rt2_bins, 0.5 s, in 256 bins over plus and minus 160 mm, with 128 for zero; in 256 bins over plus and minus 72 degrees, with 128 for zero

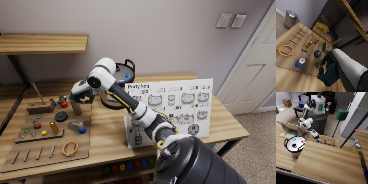R 510 -317 142, 8 -2 -100, 83 56 5, 2, tips 18 33 106, 18 59 108, 6 43 68, -10 41 61, -22 40 56. Base. Head -56 38. Camera 82 -76 609, 38 -65 -65, -83 -56 7

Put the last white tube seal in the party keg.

0 100 52 176 131 132 156 255 128 128 128 128 128 128 128 128 128 128 128 128 128 128 128 128 128 128 128 128
